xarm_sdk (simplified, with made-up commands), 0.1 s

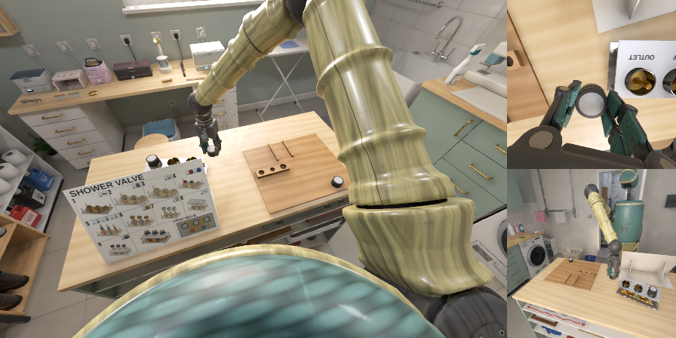R 782 -11 1003, 0 -1 -100, 47 88 -1, 46. Base. Head -16 50. Camera 124 -21 1615, 61 -17 -77, -27 -96 0
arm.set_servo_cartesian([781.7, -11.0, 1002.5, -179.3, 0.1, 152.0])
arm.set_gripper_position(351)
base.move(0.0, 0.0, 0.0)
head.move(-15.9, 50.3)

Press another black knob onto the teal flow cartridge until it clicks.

arm.set_servo_cartesian([788.2, 54.8, 1013.0, -179.6, 0.1, 152.0])
arm.set_gripper_position(278)
